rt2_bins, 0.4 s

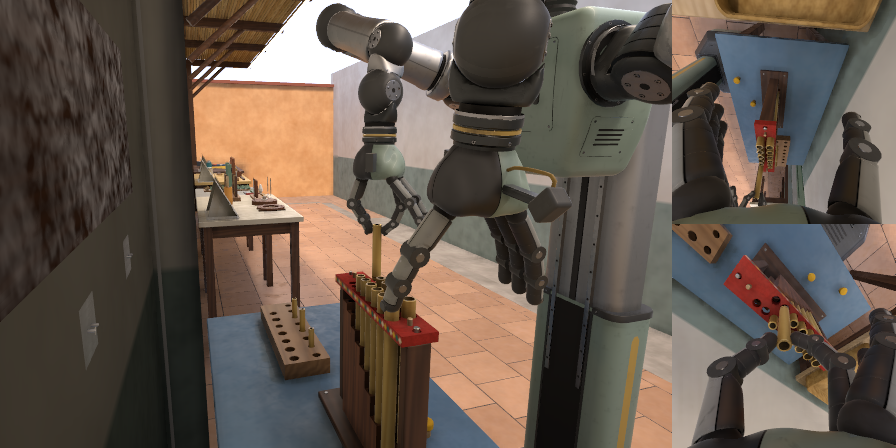R 415 3 407, 1 1 -100, -77 64 0, 12, tips 0 -16 145, 23 90 139, 0 14 146, -23 90 138. L 475 355 416, -1 -17 -99, 100 -1 -1, 126, tips 0 76 145, 23 -74 147, 0 -74 147, -23 -74 147. Base. Camera 728 721 567, -30 -93 -20, -95 31 0

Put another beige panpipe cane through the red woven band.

0 130 130 120 129 126 129 255 128 128 128 128 128 128 128 128 128 128 128 128 128 128 128 128 128 128 0 128 128 128 128 128 128 128 128 128 128 128 128 128 128 128
